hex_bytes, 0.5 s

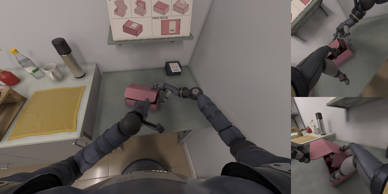R 74 552 413, -75 64 -16, -44 -30 84, 96, tips 15 -12 123, 23 104 125, 6 107 125, -10 40 66, -21 39 60. L 1 527 272, 5 98 18, -27 19 -94, 96, tips 15 12 123, 24 -106 124, 7 -105 126, -10 -41 66, -21 -39 59. Base. Head -3 54. Camera 671, 0 81 59, 100 0 0

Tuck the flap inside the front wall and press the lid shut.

8008008008008008000008008008008008008008067F38058008008008008008007FE7B398086080E7FE0008008008008008008007FB7F47F6800800800800800800800800800800800
